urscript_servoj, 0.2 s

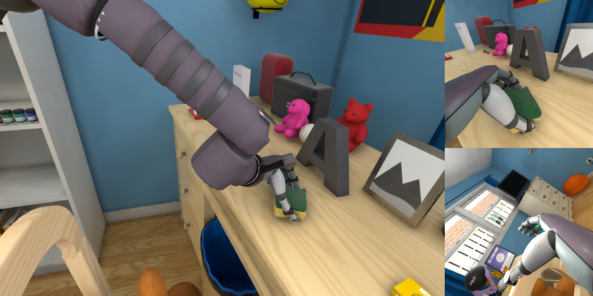R joints -82 83 -54 139 29 -82 137, 541 27 995, 55 82 15, 83 -56 1, 114, tips 15 -24 137, 21 109 141, 4 109 141, -13 110 136, -28 111 118. L joints 23 45 -15 76 87 -36 -24, 632 659 781, 51 27 -82, 27 -95 -14, 71, tips 16 4 140, 21 -81 141, 4 -82 141, -12 -87 135, -28 -77 121. Torso joints 449. Camera 702 207 1146, -43 76 -49, 86 50 2
servoj([-1.4351, 1.4507, -0.9388, 2.4179, 0.5128, -1.4294, 2.3936]) # right
rq_move(0) # right
set_thumb([0.015, -0.024, 0.137]) # right
set_index([0.021, 0.109, 0.141]) # right
set_middle([0.004, 0.109, 0.141]) # right
set_ring([-0.013, 0.110, 0.136]) # right
set_little([-0.028, 0.111, 0.118]) # right
servoj([0.3929, 0.7885, -0.2610, 1.3211, 1.5231, -0.6295, -0.4210]) # left
rq_move(97) # left
set_thumb([0.016, 0.004, 0.140]) # left
set_index([0.021, -0.081, 0.141]) # left
set_middle([0.004, -0.082, 0.141]) # left
set_ring([-0.012, -0.087, 0.135]) # left
set_little([-0.028, -0.077, 0.121]) # left
set_torso([0.449])

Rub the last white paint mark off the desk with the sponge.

servoj([0.4010, 0.7705, -0.2744, 1.3561, 1.4899, -0.6075, -0.3859]) # left
rq_move(130) # left
set_thumb([0.015, 0.001, 0.140]) # left
set_index([0.021, -0.079, 0.140]) # left
set_middle([0.004, -0.080, 0.140]) # left
set_little([-0.028, -0.078, 0.121]) # left
